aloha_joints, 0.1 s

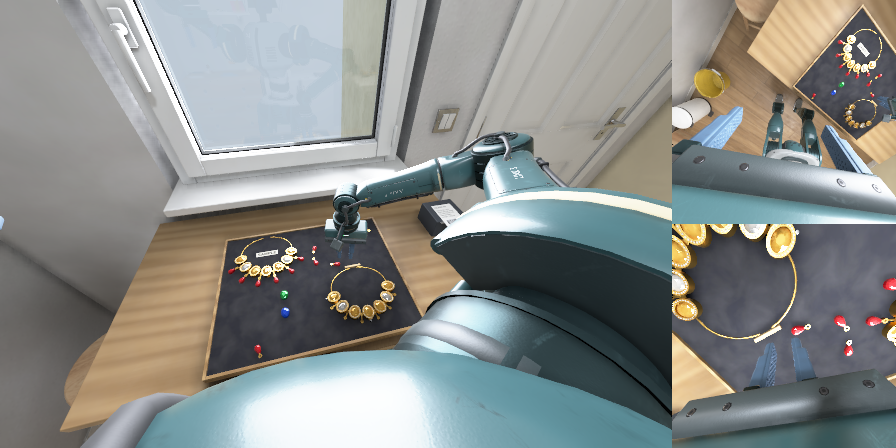R joints 76 66 -104 104 -103 65 -95, 403 -343 870, 0 0 -100, 69 73 0, 23. L joints 136 37 -104 100 -52 98 -119, 389 150 1276, 0 0 -100, 0 -100 0, 110. Torso joints 471. Base. Head -39 44. Camera 93 -52 1403, 56 -46 -69, -63 -77 0
[2.372, 0.652, -1.816, 1.753, -0.911, 1.717, -2.069, 1.00, 1.321, 1.159, -1.814, 1.814, -1.802, 1.143, -1.665, 0.20, 0.471, 0.000, 0.000, 0.000, -0.687, 0.767]

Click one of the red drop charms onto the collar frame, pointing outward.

[2.372, 0.653, -1.816, 1.754, -0.911, 1.716, -2.069, 1.00, 1.333, 0.963, -1.796, 1.571, -1.731, 1.153, -1.732, 0.20, 0.472, 0.000, 0.000, 0.000, -0.685, 0.766]
